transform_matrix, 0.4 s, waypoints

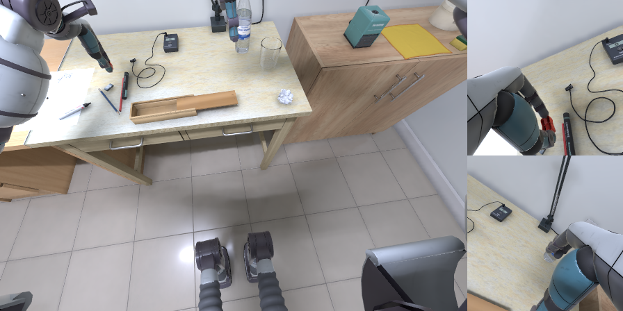R 709 -66 245, 0 0 -100, 100 0 0, 119, tips 21 -14 152, 30 130 154, 6 130 155. L 812 360 95, 5 1 -100, -94 -35 -5, 13, tips 21 -34 153, 24 -80 155, 8 -55 80. Camera 236 -8 458, 40 -6 -91, -14 -99 0
right matrix: 0.000 1.000 0.000 0.709 1.000 0.000 0.000 -0.066 0.000 0.000 -1.000 0.245; gripper: 0.119; thumb: 0.021 -0.014 0.152; index: 0.030 0.130 0.154; middle: 0.006 0.130 0.155
left matrix: 0.349 -0.936 0.048 0.812 -0.937 -0.349 0.007 0.360 0.011 -0.048 -0.999 0.095; gripper: 0.013; thumb: 0.021 -0.034 0.153; index: 0.024 -0.080 0.155; middle: 0.008 -0.055 0.080

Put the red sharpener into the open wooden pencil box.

right matrix: 0.000 1.000 0.000 0.709 1.000 0.000 0.001 -0.066 0.001 0.000 -1.000 0.244
left matrix: 0.617 -0.786 0.034 0.770 -0.787 -0.617 0.016 0.323 0.009 -0.037 -0.999 0.104; gripper: 0.000; thumb: 0.022 -0.045 0.151; index: 0.025 -0.070 0.152
